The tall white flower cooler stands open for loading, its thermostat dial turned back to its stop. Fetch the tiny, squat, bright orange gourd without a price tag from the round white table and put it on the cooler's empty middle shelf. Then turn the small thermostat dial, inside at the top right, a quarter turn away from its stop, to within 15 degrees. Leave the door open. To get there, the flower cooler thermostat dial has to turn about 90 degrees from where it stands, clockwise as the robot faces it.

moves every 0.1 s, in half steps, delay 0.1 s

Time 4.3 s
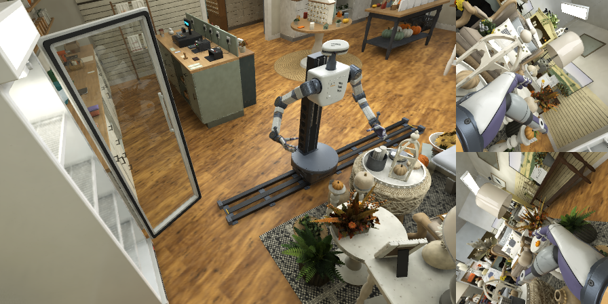C540 R596825640593486466466504406096t515488623i521606624m504606625r487607622l472604602e585794746 L748823644421486441440505580096t515512623i521394624m504394625r487393622l472396602e764811769

hold
R501500497
R501500490499502498500
R502502475498504497500
R503502457498506497500e495518474
R505502437497510495500e490524463
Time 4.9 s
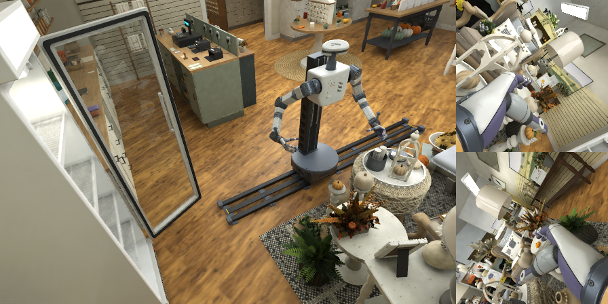C540 R596825639592485465465503406096t515488623i521606624m504606625r487607622l472604602e585795744 L748823644421486441440505580096t515512623i521394624m504394625r487393622l472396602e764811769

R508500421497512492500e491530453
R510500405496514491500e493538442
R513498391499516491500e494540432
R516498378501518490500e495542422
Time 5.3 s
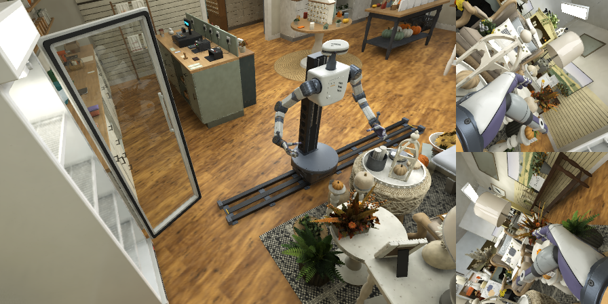C540 R597825625589480459459503409096t515488623i521606624m504606625r487607622l472604602e584801735 L748823644421486441440505580096t515512623i521394624m504394625r487393622l472396602e764811769

R520498370502518492500e498540413
R526500364504518495500e504540404
R533504359509520499500e512536401
R540512360513522506500e518534400
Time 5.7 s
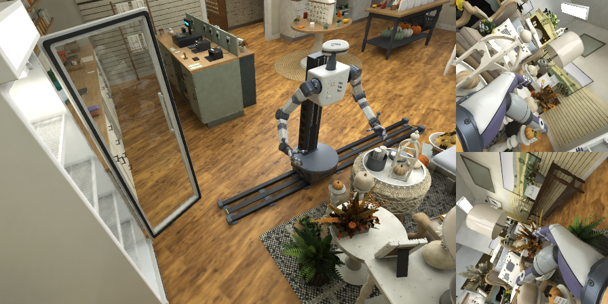C540 R601825599582474449449506414096t515488623i521606624m504606625r487607622l472604602e583810717 L748823644421486441440505580096t515512623i521394624m504394625r487393622l472396602e764811769

R548520361518520512500e528532396
R560532368523518521500e539528398
R574538375526516529500e549522399
R587542384528514536500
